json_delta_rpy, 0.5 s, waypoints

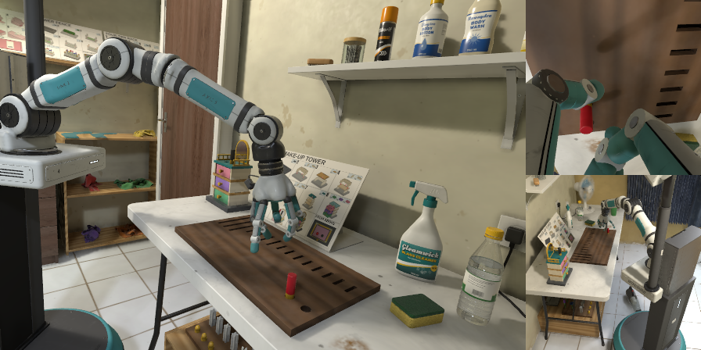R 800 -167 867, 22 -5 -97, 95 -23 23, 37, tips 0 -27 146, -20 7 93, 16 22 147, -15 22 147, -97 -31 140. Base. Camera 758 -870 1153, -2 98 -20, 99 4 10

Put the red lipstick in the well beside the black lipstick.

{"arm": {"position": {"x": 32.0, "y": -90.1, "z": -33.1}, "rotation": {"roll": -1.1, "pitch": -4.1, "yaw": -6.5}, "thumb": {"thumb_x": 0.0, "thumb_y": 0.0, "thumb_z": -0.7}, "index": {"index_x": -0.1, "index_y": 0.0, "index_z": 0.6}, "middle": {"middle_x": 0.5, "middle_y": 0.4, "middle_z": 0.1}, "ring": {"ring_x": -0.2, "ring_y": 0.1, "ring_z": 0.7}, "little": {"little_x": 0.1, "little_y": 0.0, "little_z": 0.1}}, "base": {"forward": 0.0, "left": -0.1, "turn_left": 0.0}}
